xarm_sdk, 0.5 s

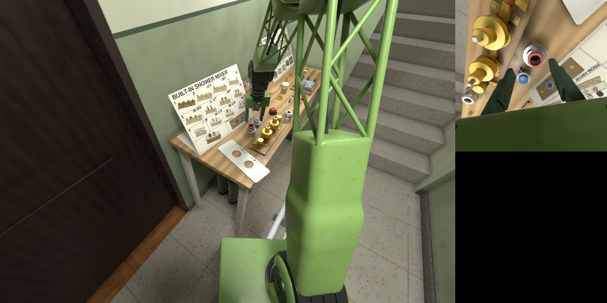R 707 86 94, 0 0 -100, -19 98 0, 64. Camera 18 197 641, 66 2 -76, 3 -100 0
arm.set_servo_cartesian([707.5, 86.3, 93.6, 180.0, -0.1, -169.2])
arm.set_gripper_position(523)

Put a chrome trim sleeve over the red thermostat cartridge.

arm.set_servo_cartesian([706.4, 95.4, 79.7, 180.0, -0.1, -125.2])
